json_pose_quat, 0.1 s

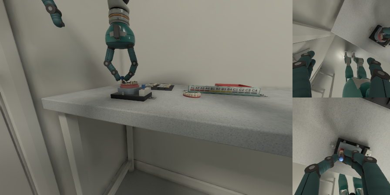R 528 34 69, 0 0 -100, -9 -100 0, 13, tips 0 -15 146, 12 15 146, -12 14 147. L 452 231 192, 0 0 -100, 0 -100 0, 126, tips 0 75 145, 12 -74 147, -12 -74 147. Base. Camera 186 -10 79, 96 -10 -24, -11 -99 0
{"right": {"position": [0.528, 0.034, 0.069], "rotation": [0.000, 0.999, -0.046, -0.002], "gripper": 0.013, "thumb": [0.000, -0.015, 0.146], "index": [0.012, 0.015, 0.146], "middle": [-0.012, 0.014, 0.147]}, "left": {"position": [0.452, 0.231, 0.192], "rotation": [0.001, -1.000, 0.001, 0.000], "gripper": 0.126, "thumb": [0.000, 0.075, 0.145], "index": [0.012, -0.074, 0.147], "middle": [-0.012, -0.074, 0.147]}, "base": [0.000, 0.000, 0.000]}

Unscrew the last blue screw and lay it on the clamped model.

{"right": {"position": [0.528, 0.032, 0.069], "rotation": [0.000, 0.992, -0.129, -0.002], "gripper": 0.003, "thumb": [0.000, -0.010, 0.146], "index": [0.012, 0.010, 0.146], "middle": [-0.012, 0.009, 0.147]}}
